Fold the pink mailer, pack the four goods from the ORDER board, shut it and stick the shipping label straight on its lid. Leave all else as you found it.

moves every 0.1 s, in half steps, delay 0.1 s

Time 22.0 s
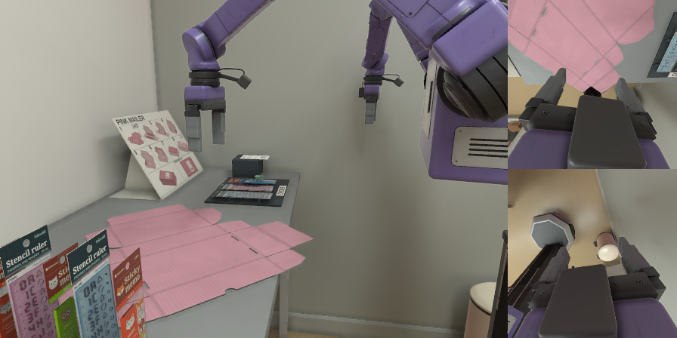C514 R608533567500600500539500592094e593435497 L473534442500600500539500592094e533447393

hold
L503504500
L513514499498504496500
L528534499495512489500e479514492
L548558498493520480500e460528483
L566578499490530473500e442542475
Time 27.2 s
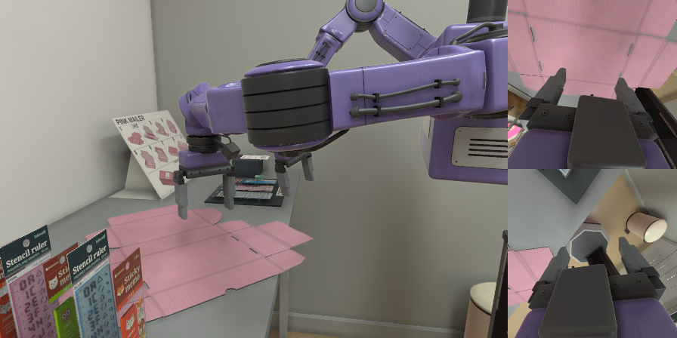C514 R530571485520597511573478565094e570453493 L474565422500600499586500551094e507506345

R455478372489520525500e491510498
R464478390489518522500e493508500
R472478410488514516500e496506499
R479482430491512513500e496506499
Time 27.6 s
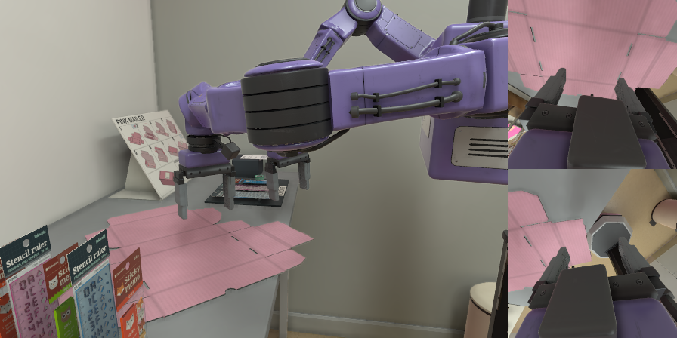C514 R521568460505600504583494555094e568455492 L474565422500600500586500551094e507506345

R486486452493508510500e497504500
R493492472
hold
hold
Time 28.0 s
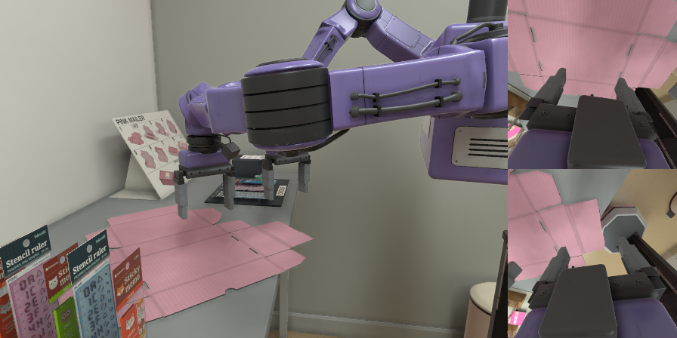C514 R518565452500600501586500552094e568455491 L474565422500600500586500551094e507506345

hold
B501500501
B508500510
B520500527
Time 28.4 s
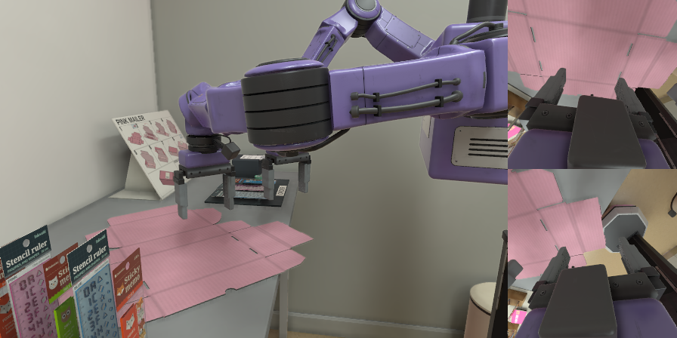C514 R518565451499600500585500552094e566455491 L473565421500600500586500552094e506506345

L496502499 B534501546
R491504498 L491506498501498498500 B543502559
R490504497500500497500 L491506496 B547503562
B544502557
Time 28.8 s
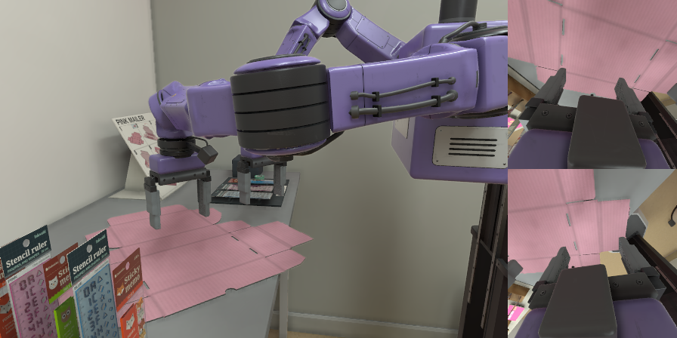C514 R497566441500600500576500565094e539455488 L457566404500600500576500565094e503506334

R504498498 L504498498 B535502545
B521501528
hold
R509496504 L506494505
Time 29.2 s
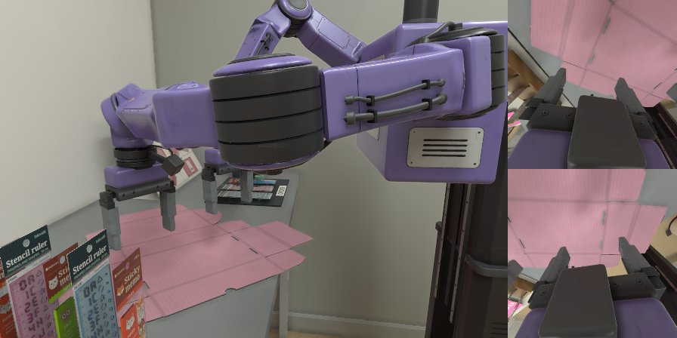C514 R485566432501600500570499572094e523456484 L449566392501600500570499572094e502506327

R506496505
hold
hold
hold
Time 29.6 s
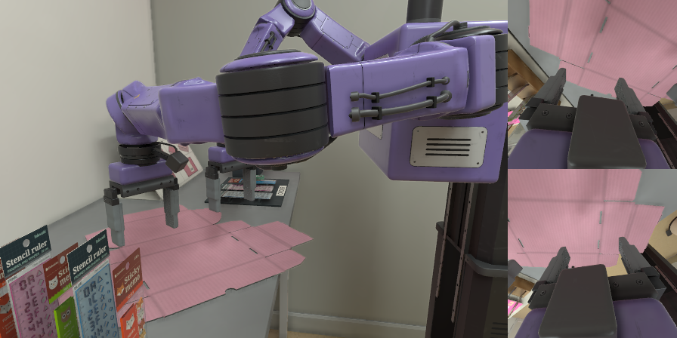C514 R486565434500600500570500571094e524455485 L450565394500600500570500571094e501506327

hold
hold
hold
hold
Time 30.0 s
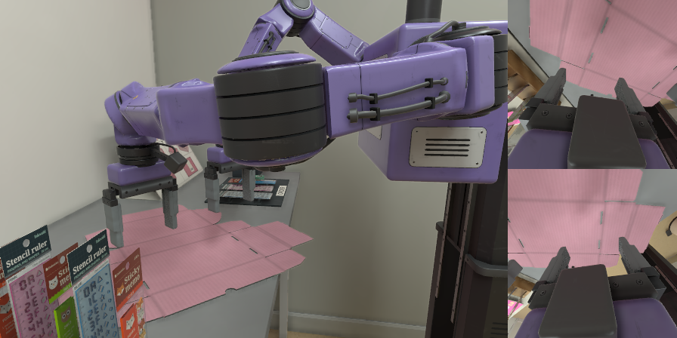C514 R486565434500600500570500571094e524455485 L450565394500600500570500571094e501506327

L500502500
hold
R502502501
R503530502 L502528501
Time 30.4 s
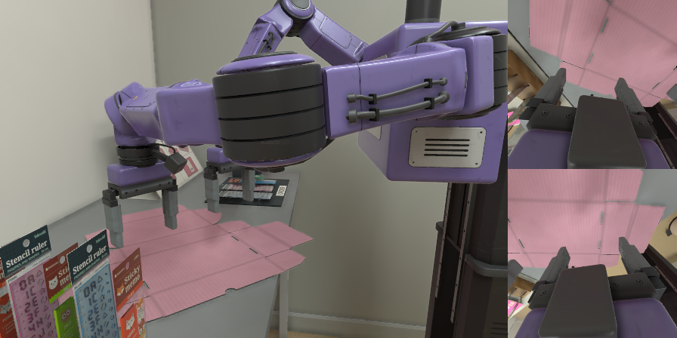C514 R486565433500600500570500571094e524455485 L450565394500600500570500571094e501506327

R502566504 L502566504
R502596504 L502598504500502500500e503544510
R499606502 L500608503e505550511
R500594500 L500594500e505544511
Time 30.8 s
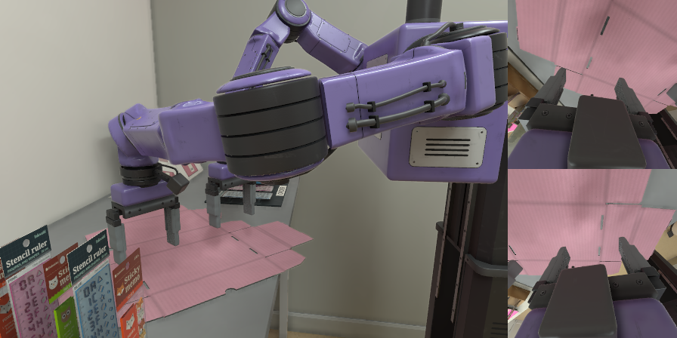C514 R486579434501600500570499571094e519462481 L450579394501600500570500571094e501512329

R502572501 L502572501e504532508
R502548501 L503548500e502522507
R503534500 L502534501
R499520502 L502520501500498500500
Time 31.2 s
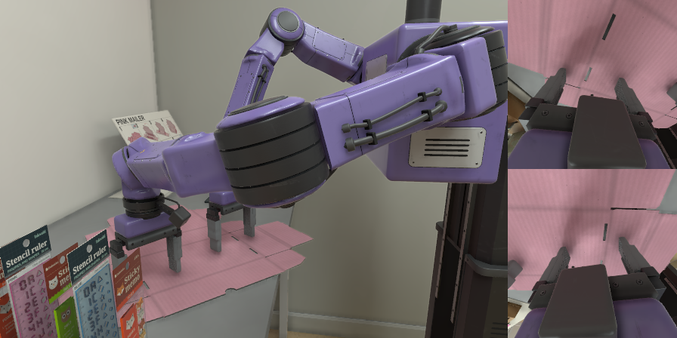C514 R486589434500600500570500571094e516469477 L450589394500600500571500571094e502516330

R499510504500498500500 L504510501500496500500
R497508515500490500500 L513506502500488500500
R491508528500480500500 L523506502500480500500
R485508544500468500500e493512547 L535506503500470500500
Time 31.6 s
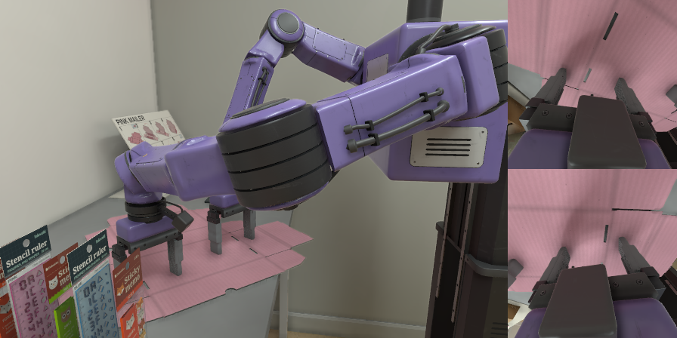C514 R486590435500600500567500574094e516469478 L452590394499600500566500575094e502516330

R480508555500460500500e493514557 L545506506498462499500
R473508560502454501500e493518560 L551506508498456499500
R469508559502450501500 L555506510500452497500
R465508554500450500500 L556506511498452499500
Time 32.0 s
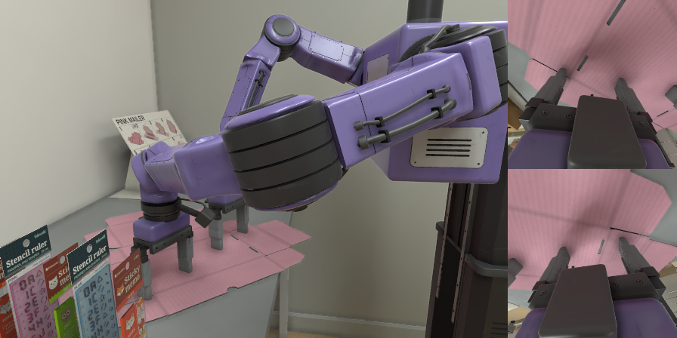C514 R483590443500600500547500588094e515472488 L459590395499600500546500589094e504515326

R465508551500450500500 L558506513500452497500e509498484
R463508547499450502500 L560506517500452497500e508502489
R461508543500450503500 L559506518500452497500e506504492
R460508540500452503500 L553506522500454497500e502502497
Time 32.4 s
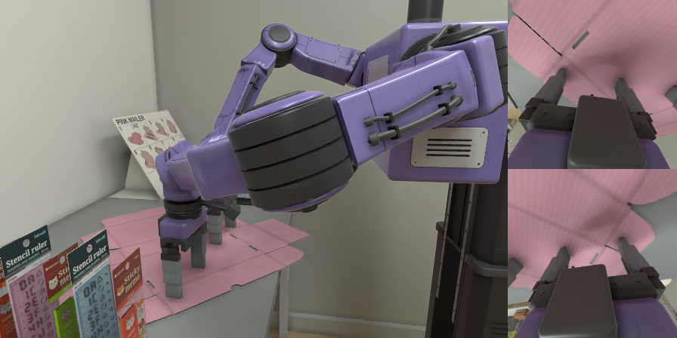C514 R479590449501600500524500597094e515474494 L468590397499600500523500597094e505515325

R462508532499458502500 L548506523500458497500
R469508525500468500500 L536506519501470498500
R475508517499478502500 L522506514501480498500
R485498511 L511496508
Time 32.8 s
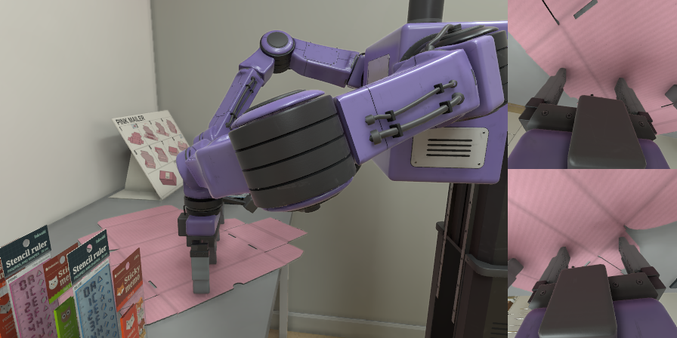C514 R474590453500600500501500600094e514478500 L475590400499600500501500600094e505515324

R488486506499496502497 L504484505500496497496
R482470514498502499500 L476470499501502498500
R474460525497506500495 L444460491503508500495e496486502
R458466544497512500500 L413466486504512501500e493492510
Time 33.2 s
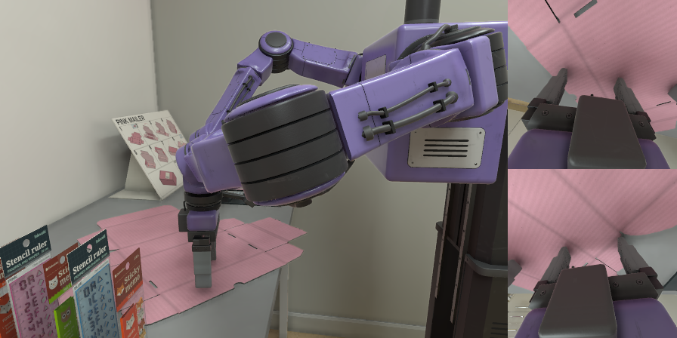C514 R471586456500600499500501600086e516477503 L473586400500600500500500600085e504513324

R445482554496516502494 L392480485504516501495e487500521
R438494561496518499500 L380494484504518501500e482504531
R435498564496520499495 L377498484504518501495e479506539
R435498564496520499500 L379498483504518501500e477508548
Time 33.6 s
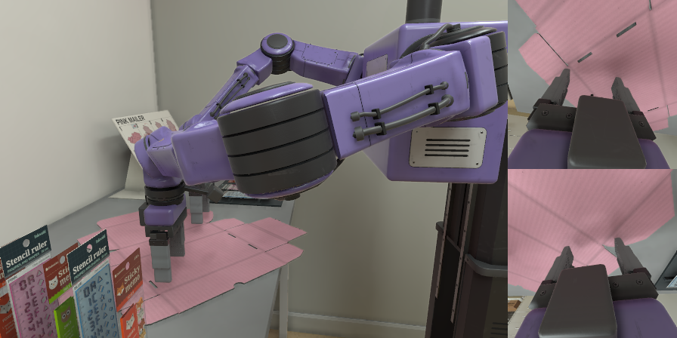C514 R461583466500600497510503599075e516479508 L454584397501600503510497599075e502513329

R438498564496518502500 L383496484504518501500e477510555
R454498548496514502500 L412498488504514501500
R474500528 L450500493
hold
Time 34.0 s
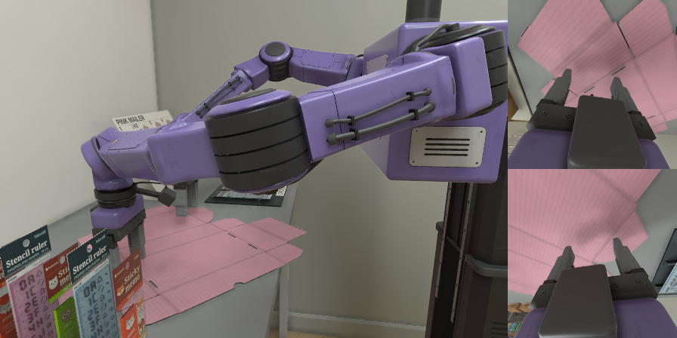C514 R452583475499600494519506598075e516484510 L438583395502600505518494598075e498514337

hold
hold
hold
R537502490500524500500 L479502525502524504500
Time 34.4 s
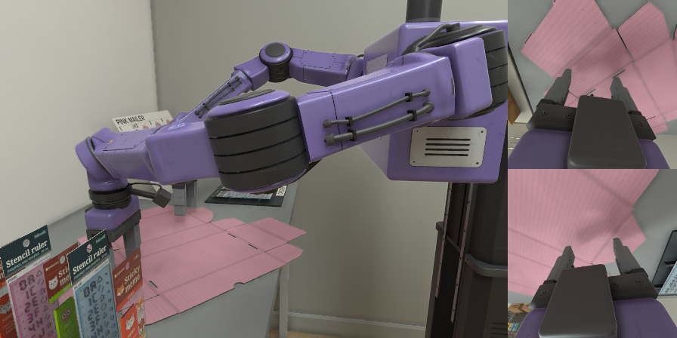C514 R452583475499600495519506598075e516484510 L437583395501600506519494598075e498514337

R574504480500548500500e518444506 L457502548504548508500
R605504473500568500500e523424499 L443502567506568512500
R615502472500574500500e522420484 L440500572507572515500
R616504471501574498500e520418463 L438502574507574515500
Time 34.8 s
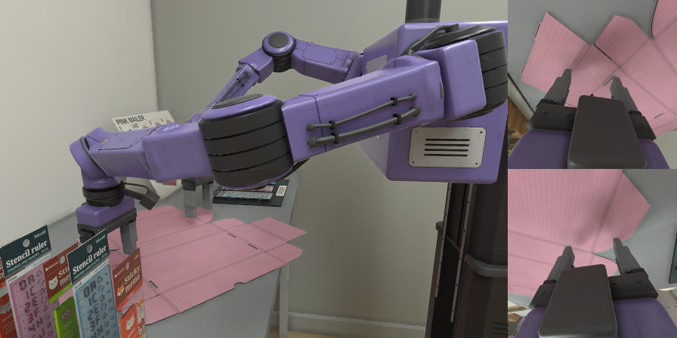C514 R467584471497600495549506587075e519473510 L429584404498600509549493587075e495516348

R609508473501572498500e516426447 L441508571508570513500
R580528479501554498500 L457528555506554512500
R548544486501534498500 L476544537504534508500
R520540493 L489540519
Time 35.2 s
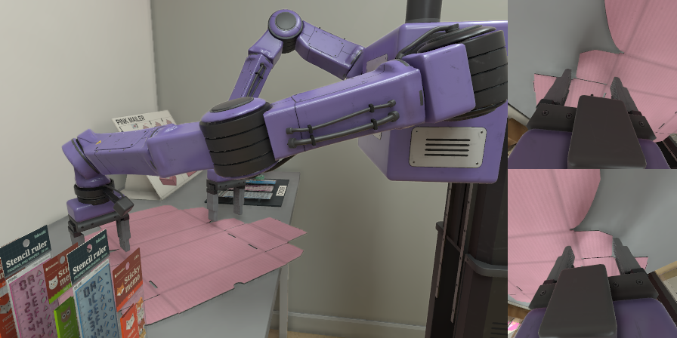C514 R482588467495600497576505565075e520464501 L421587414496599514576494565075e494518364

R506524495498506499500
hold
hold
hold
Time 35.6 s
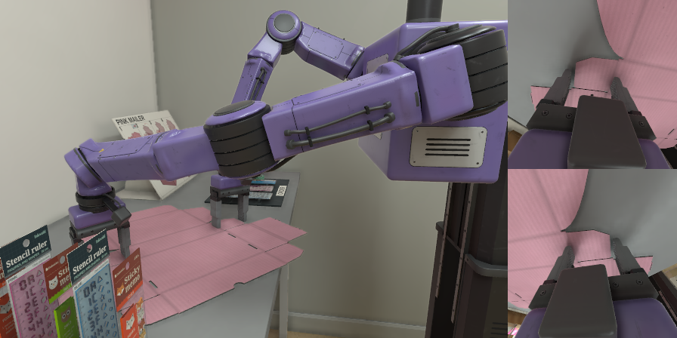C514 R482590467496600497577505563074e519465500 L421590415495599513577495563075e494518366

R496504495 L502502504
R493500492 L507500508
R492500491 L508500509
R489498492499500502500 L510500507
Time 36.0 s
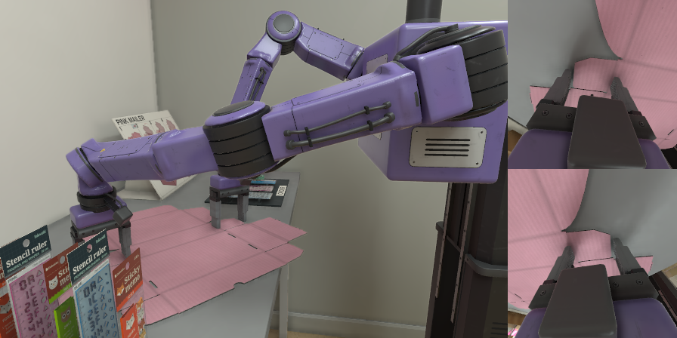C514 R482590466496600497577504563075e519466499 L421590416495599513577495563075e494518366

R490498497499496502500 L506498502501498498500
R488498503499494502500 L507498498501494498500
R477498511499486502500 L508498489500486497500
R464498518499476502500 L513500479498478496500
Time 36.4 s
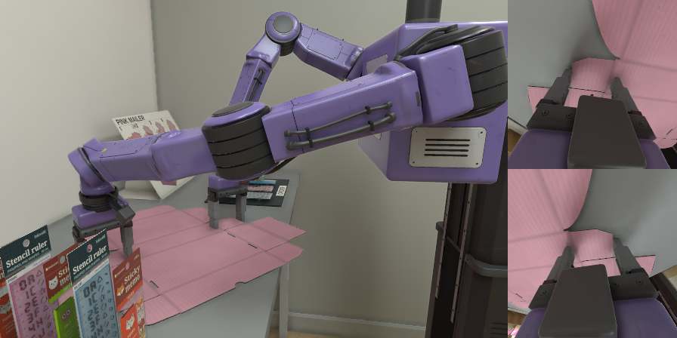C514 R480590467497600497575504566075e519467500 L422589415495599513575495566076e494518363

R448498524499466502500 L518500469496468495500e504506458
R435498527499458502500 L527502460495460494500
R428500524499454502500 L533502455494454491500
R423498520499452502500e493560537 L539500454495452489500
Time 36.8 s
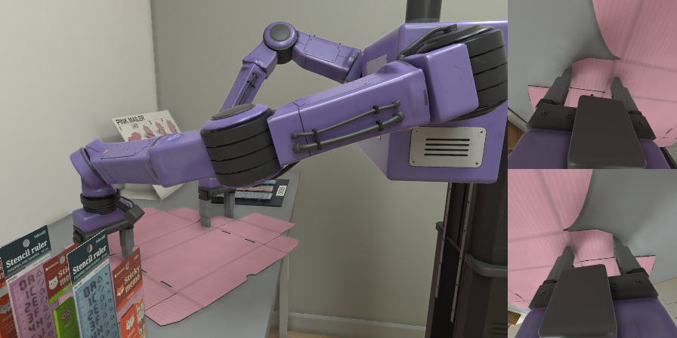C514 R471590471498600497559504580076e518473507 L425590408495599509559496580076e495519355

R421498514498450503500e489562525 L545500456497452490500
R422498508496450502500e489560515 L548500458498452489500
R430498501498454503500e486554499 L550500462498454489500
R439500495498460503500 L548500468498460489500
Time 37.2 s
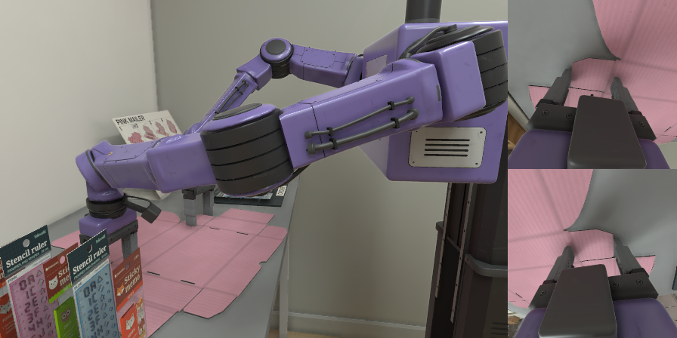C514 R459590473499600496534504594076e516483510 L433590400497600505534496594076e497518344

R452500492498468503500 L537500480499468492500
R466500492499476502500 L523500489500478493500
R479500495 L511500495
R490500497 L504500498502494497500
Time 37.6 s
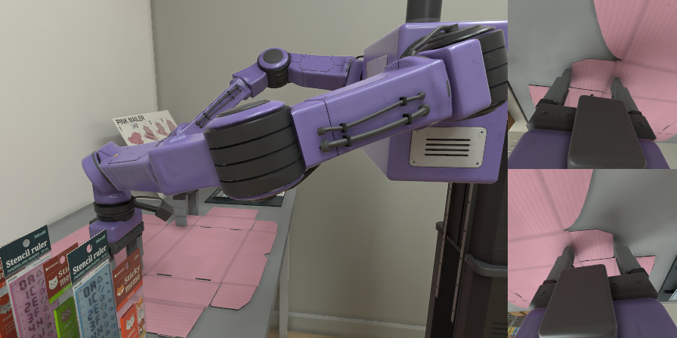C514 R453590473500600496520504598076e515488508 L437590396500600504520496598076e498517339

R495500504 L501500496
R500500510 L500500490
R500504510 L498504489
R500508510 L498508493
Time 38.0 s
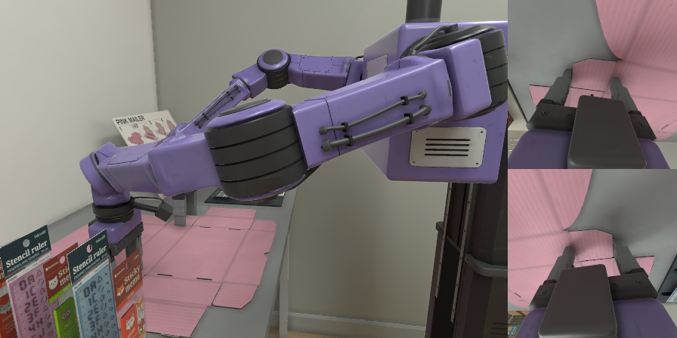C514 R452590474499600495519505598074e515488509 L437590395501600505519495598075e498517338

hold
hold
hold
R498506499498500499500 L496504502500502500500
R499502492497502500500 L494502508501504498500
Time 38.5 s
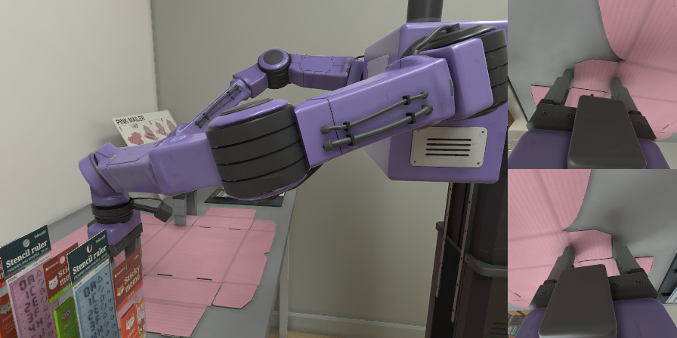C514 R452590474499600495519505598074e515489509 L437590395501600505518495598075e498517339

R497500488 L493502512
R497500483500502500500 L495500516500502500500
R495496486506500499500 L499496512496502502500
R497490488510500497500 L500490510490502503500
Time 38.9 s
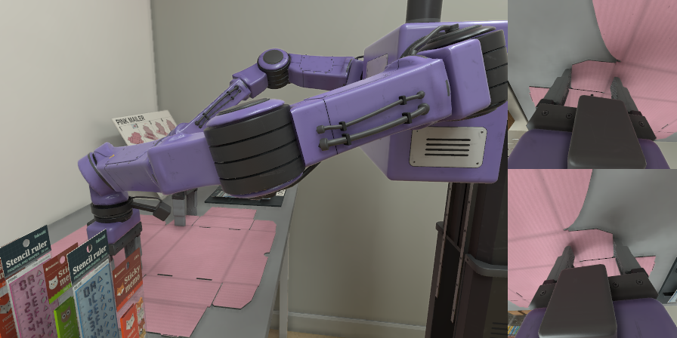C514 R452590473499600496520504598076e514488507 L436590396501600504520496598076e497517341

R498470486 L503472512e494490508
R499454482503500500500 L504452518496500502500e495486504
R496440472 L508438530
R494438464 L510438537
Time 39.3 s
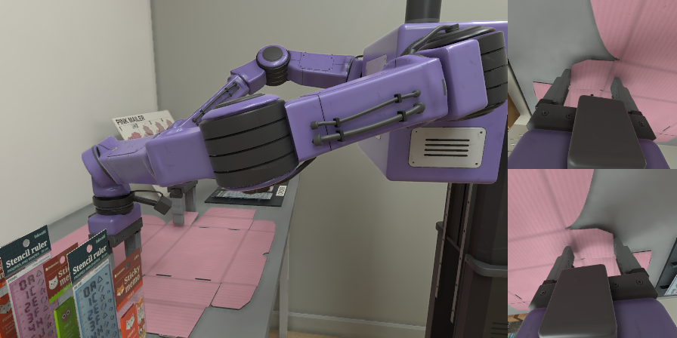C514 R452585472500600501520499598076e514484505 L436585397500600498520502598077e496514341

R493454465 L508454536
R495476479 L505478521
R505506521492500501500 L495506479508502499500
R513532559487500501500e517516565 L485532442512502497500e519522457
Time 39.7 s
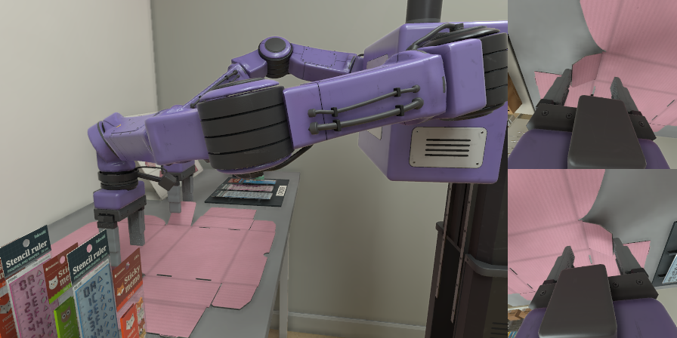C514 R451577468500600501520499598075e514481503 L437578401500600498520502598076e495511343

R514564562489500502500e512538558 L485564439512500497500e520534465
R507580535 L492580467e514540491
R503564500 L501564498
R496534482 L505530516
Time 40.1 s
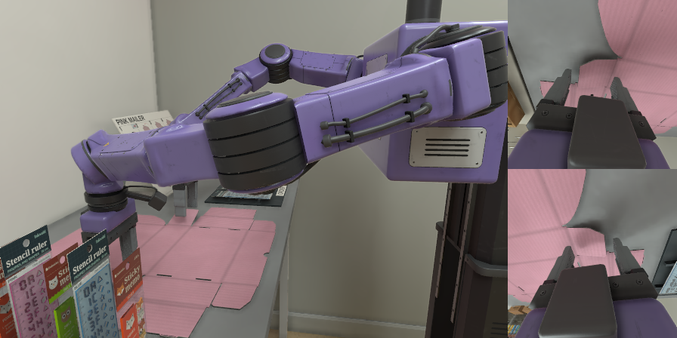C514 R453588476499600495520505598075e515488510 L436588393501600505520495598075e498517339

R496510482508500499500 L507496525507500500500
R497506483512500497500 L508476533517500497500
R497506490512500497500 L506448536526500495500
L507428545533500492500e504488481
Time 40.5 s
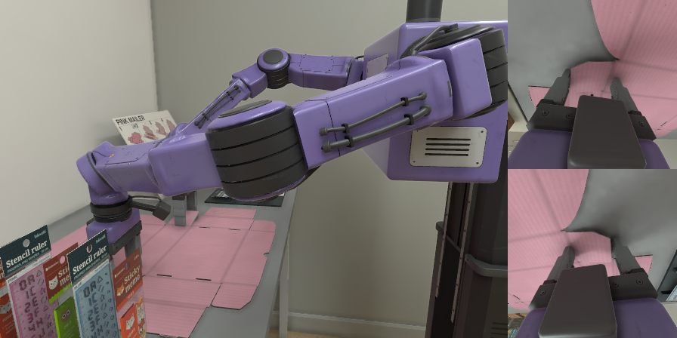C514 R452590473500600500520500598074e514488506 L437588397502600510520490598076e498516338

L512426568530500492500e499488494
L516442586526500495500e495496511
L517466592533502492500e497510515
L514486582547502490500e508530503
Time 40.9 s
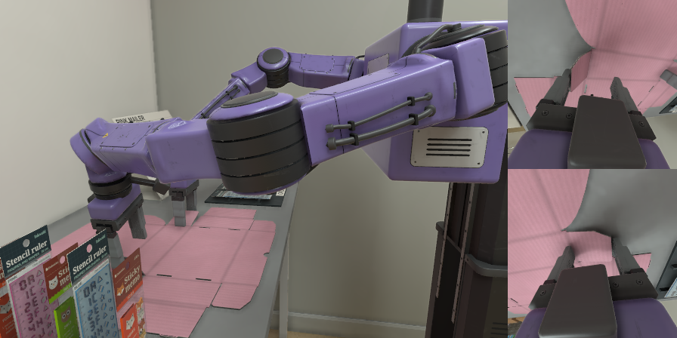C514 R452589473500600502520498598074e514488505 L439576408505596526519473594076e498515338

L513508567559500487500e518548493
L511522555565500486500e525562493
L506534539558498488500
R498506493500500500500 L503540527547498490500
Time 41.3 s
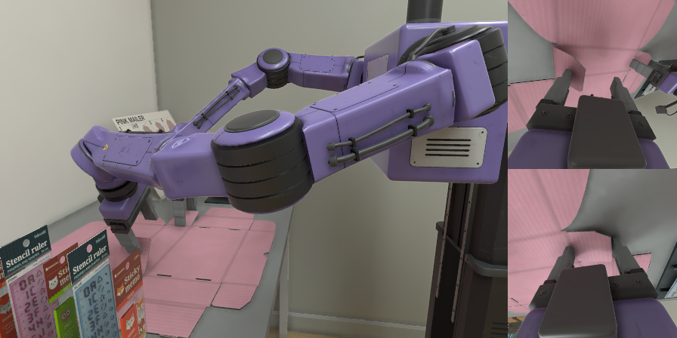C514 R452589473500600501520499598074e514488505 L442577420512582556517443580075e501524338

R497496488486500502500 L499536514529500494500
R494478478471500506500 L500524507
R491448471461500509500
R488424456460500510500 L499516504500500500500
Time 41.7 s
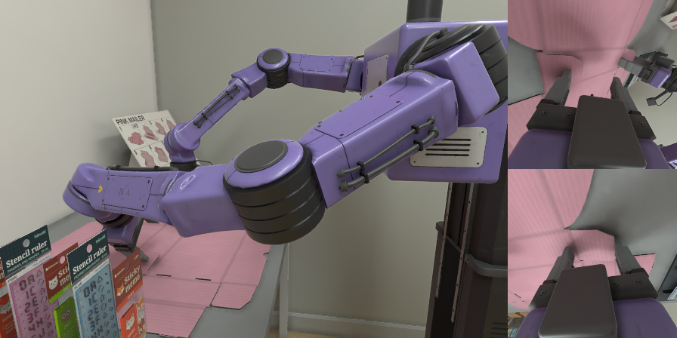C514 R452588472499600492520508598076e516487511 L442580422514571569514430569075e503528338

R483424433467500508500e514484528
R480440413474500505500e502494501
R479466407466500505500e499520504
R480488416451500509500
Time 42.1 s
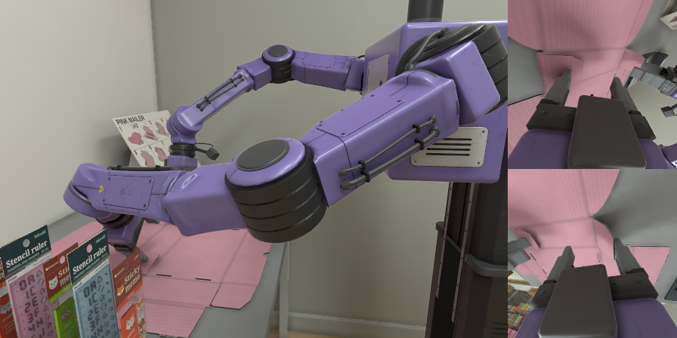C514 R450576461494596474519527594075e517486513 L442581422514571569515430570074e503528339

R481506434439500512500
R483520445435500514500 L500514503
R486532462443500513500
R489540475455502511500
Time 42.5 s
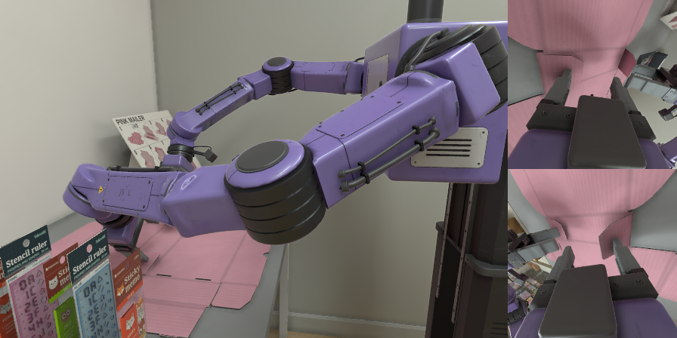C514 R448576449489582444516557580075e519499520 L442580422514571569514430570075e503528338

R492534487471502506500
R495522496 L500512503500500500500
R497498500504500498500 L498498499492500501500
R499484504518500496500 L498484493480500503500
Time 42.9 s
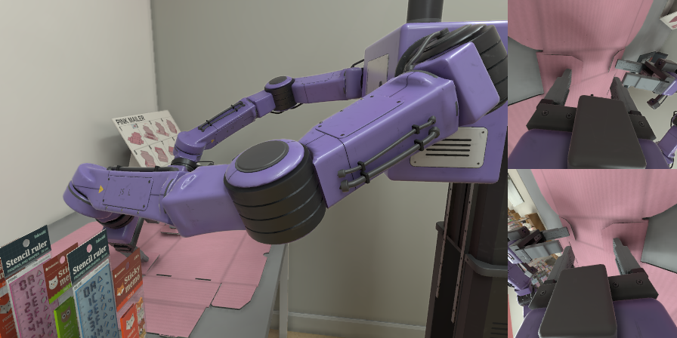C514 R447580447486571431514570570074e521507522 L442580422513572569515430570075e503528338

R503472517538498493500 L495472484464500506500
R506466529550500489500e480408466 L494466471450500511500e479448502
R511474543561500488500e480408453 L494472458441500513500
R517482552562500486503 L493482448441500513503
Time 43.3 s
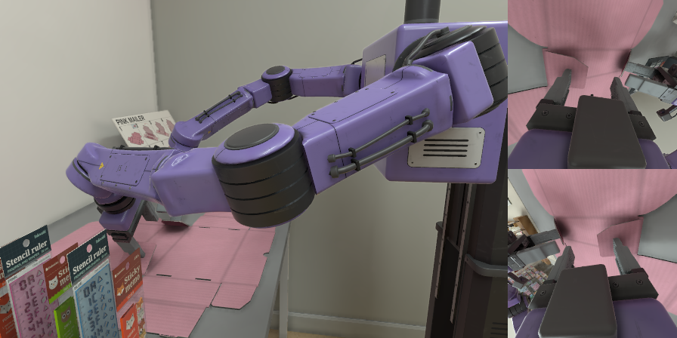C514 R447576450489585448517553583075e518493517 L441577419511585551517448584075e499520338

R533468556553500489500 L506468435449500512500
R555450560542500491508 L523452425458500509507
R579454568532500494500 L543454408468500506500
R596476575528500493507 L557476395474500505507e535472419
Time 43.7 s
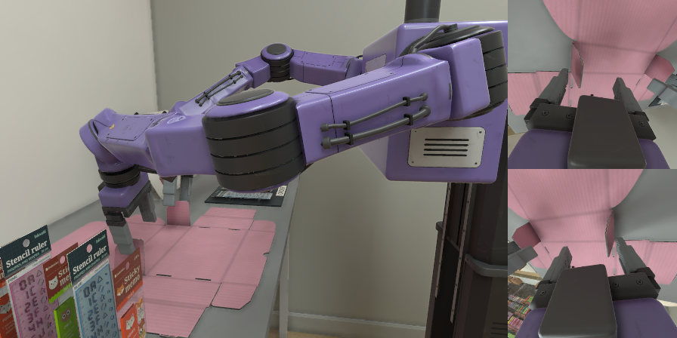C514 R453570459494597475519526595086e520477515 L442571408505597524519475595086e499511333

R601504582525500493500 L560504385476500505500e546488414
R598526582523500492500 L555526384478502503500e553498417
R589550578519500494500e531480532 L546550393482502501500
R578572572516500495500e519500529 L541572404484500501500
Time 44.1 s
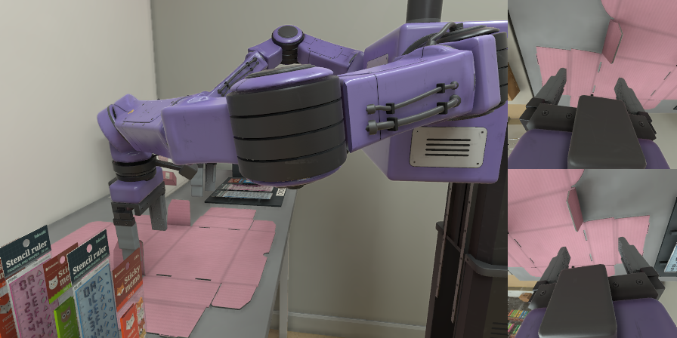C514 R469571473497599489520511597093e527469522 L452571389501599510520490597093e508509319

R569588565512500497500e506518522 L536590414489500502500
R559590558510500497500e499524514 L528592424492500501500
R539566541 L519566450494500501500
L510536473
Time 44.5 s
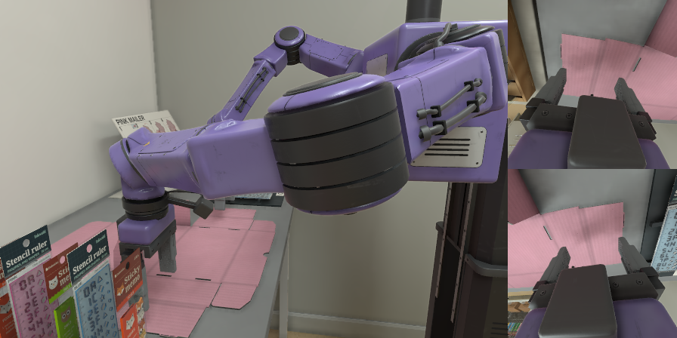C514 R480583483499600496520505598093e528471524 L458584376500600504520496598093e513512313

R505510506
hold
hold
hold
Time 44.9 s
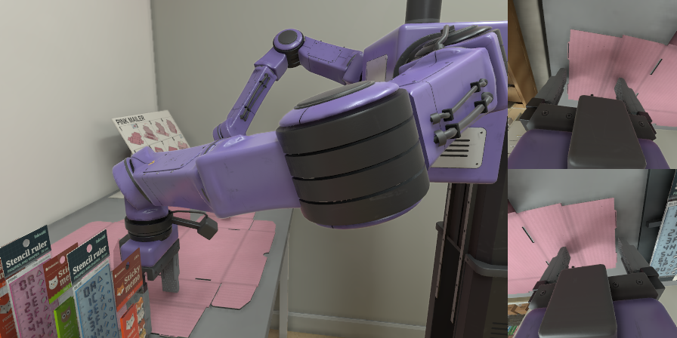C514 R482588485499600497520503598093e528473525 L459588373500600503520497598093e515513312

R498510499 L497508500501500498500
R497518498 L497516500502500497500
R496516495498500499500 L498516503
R496506492 L500508507
R497500488 L502500511
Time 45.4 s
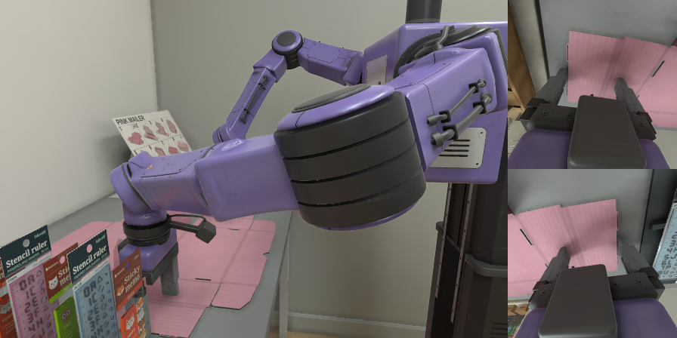C514 R482590485499600497520503598093e526474524 L459590373501600504520496598093e514514313

R495500486500500500500 L502500514
R495496489504500501500 L502500511
R495488489507500500500
R498472486 L502498511502502501500
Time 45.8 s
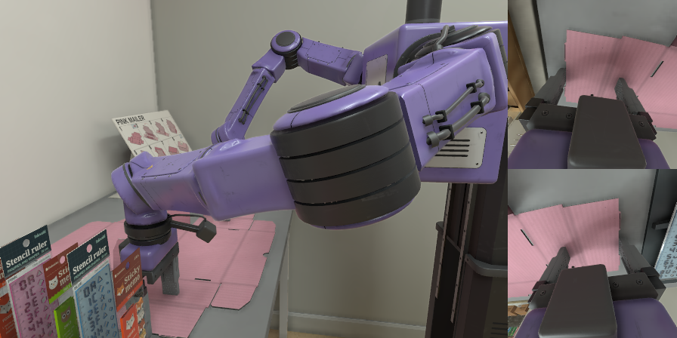C514 R482590484500600499520501598094e525473521 L459590374501600503520497598094e514514313

R497454480
R494442471e513472499 L503498510
R491436458e512472497
R487442446 L502500507
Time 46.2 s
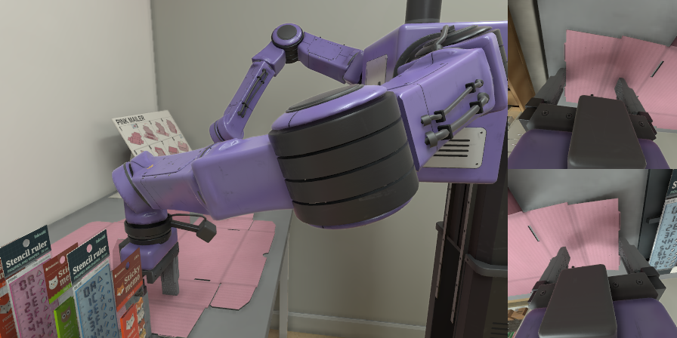C514 R481582482501600502521498598094e526468520 L459590373501600502520498598094e514514313

R486450438
R487470446 L501500506
R492486470 L500500503
R505498526492500501500
